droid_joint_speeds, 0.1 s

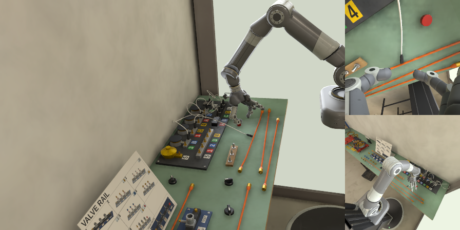R joints 8 44 -6 102 -9 57 89, 529 -104 96, -24 7 -97, -52 -85 7, 44, tips 0 -35 158, 30 125 157, 0 32 160, -30 125 157. Torso joints 878. Base. Camera 273 1548 1019, 33 -82 -46, -94 -32 -12

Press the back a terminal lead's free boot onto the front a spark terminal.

[0.00, 0.00, 0.00, 0.00, 0.00, 0.00, 0.00, 0.71, 0.000, 0.000, 0.000, 0.000, 0.000, 0.000, 0.000, 0.000, 0.000, 0.000, 0.000, 0.000, 0.000, 0.000, 0.000, 0.00]
